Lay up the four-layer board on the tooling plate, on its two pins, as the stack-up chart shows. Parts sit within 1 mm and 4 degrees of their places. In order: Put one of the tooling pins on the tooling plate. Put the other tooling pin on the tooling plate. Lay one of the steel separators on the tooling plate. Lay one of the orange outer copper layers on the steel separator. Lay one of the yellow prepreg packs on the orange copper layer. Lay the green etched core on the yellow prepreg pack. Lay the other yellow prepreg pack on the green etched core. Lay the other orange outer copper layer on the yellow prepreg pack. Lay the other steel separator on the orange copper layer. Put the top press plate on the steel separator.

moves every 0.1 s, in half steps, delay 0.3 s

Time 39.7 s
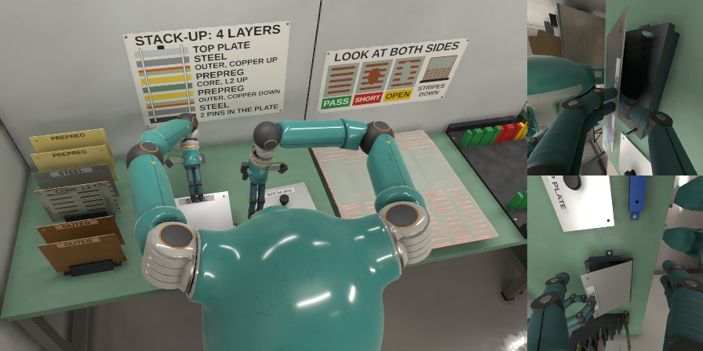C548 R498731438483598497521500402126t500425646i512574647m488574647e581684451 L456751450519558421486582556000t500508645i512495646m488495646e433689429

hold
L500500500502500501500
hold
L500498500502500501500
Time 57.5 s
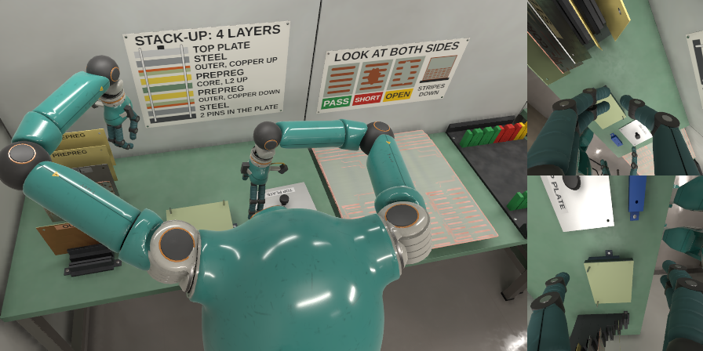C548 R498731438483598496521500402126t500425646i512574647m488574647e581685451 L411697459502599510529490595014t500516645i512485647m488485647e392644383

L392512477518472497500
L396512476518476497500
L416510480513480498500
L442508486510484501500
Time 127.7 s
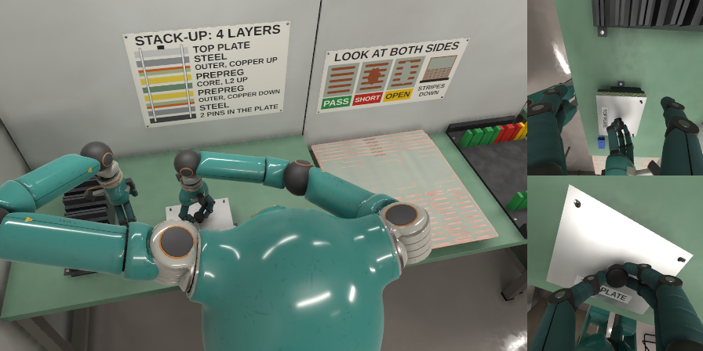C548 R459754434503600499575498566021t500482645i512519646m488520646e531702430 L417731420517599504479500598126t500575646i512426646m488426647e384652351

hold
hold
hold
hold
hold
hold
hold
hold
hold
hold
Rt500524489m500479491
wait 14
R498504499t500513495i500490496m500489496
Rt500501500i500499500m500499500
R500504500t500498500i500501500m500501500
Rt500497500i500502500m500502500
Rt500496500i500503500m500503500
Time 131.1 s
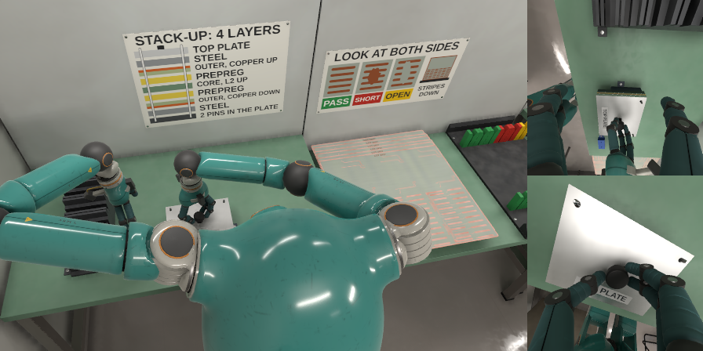C548 R459754434503600499575498566029t500477645i512523647m488524647e531702430 L417731420517599503479500598126t500575646i512426646m488426647e384652351

R512446502e511456524
R534444506e529464534
R553446512e548472542
R564448516e560456548
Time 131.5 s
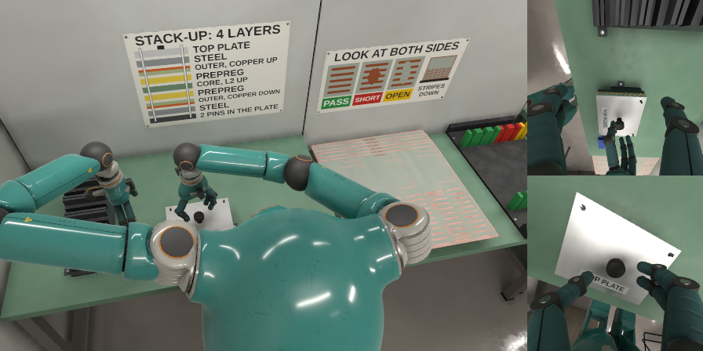C548 R459746435503600499575498566063t500459645i512539647m488539647e531699431 L417731420517599504479500598126t500575646i512426646m488426647e384652351

R567452515e565440548
R555462511e554446536
R539474508e538468520
R520486504
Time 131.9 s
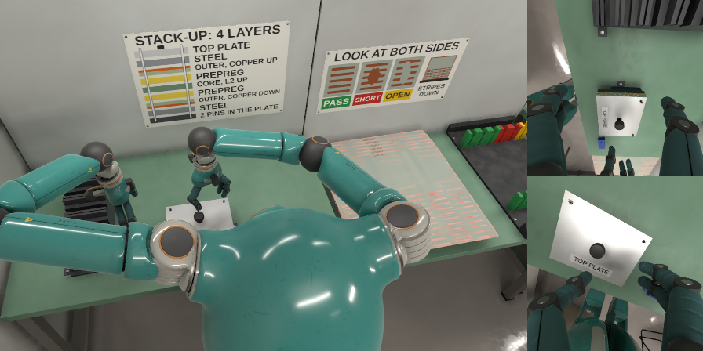C548 R471734437503600500575498566066t500458645i512541647m488541647e541690440 L417731420517599504479500598126t500575646i512426646m488426647e384652351

hold
hold
R500500500
hold
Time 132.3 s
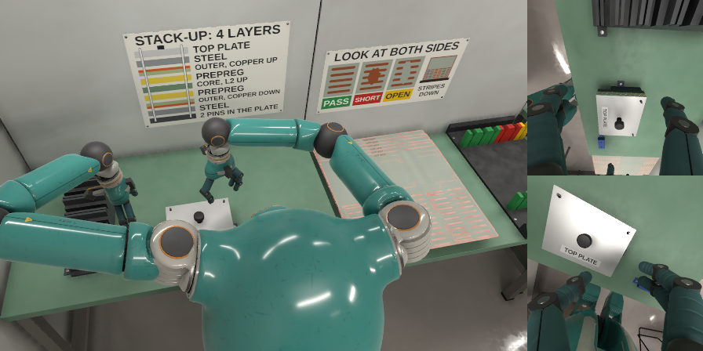C548 R478729438503600500575498566066t500458645i512541647m488541647e549682446 L417731420517599504479500598126t500575646i512426646m488426647e384652351

hold
hold
hold
hold
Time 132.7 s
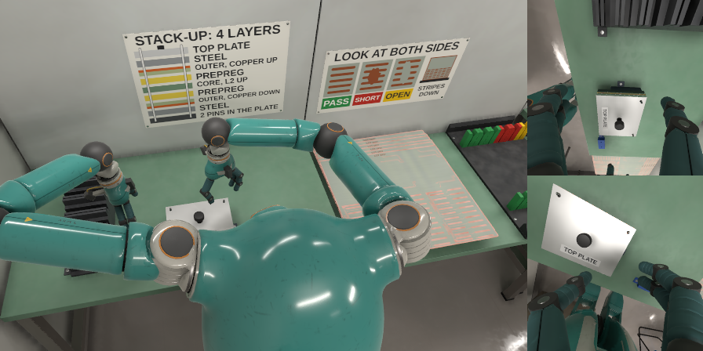C548 R478729438503600499575498566066t500458645i512541647m488541647e549682446 L417731420517599504479500598126t500575646i512426646m488426647e384652351

hold
hold
hold
hold
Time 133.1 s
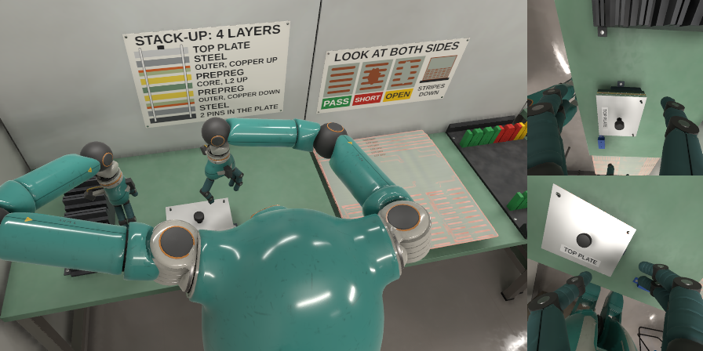C548 R478729439503600499575498566066t500458645i512541647m488541647e549682446 L417731420517599504479500598126t500575646i512426646m488426647e384652351

done
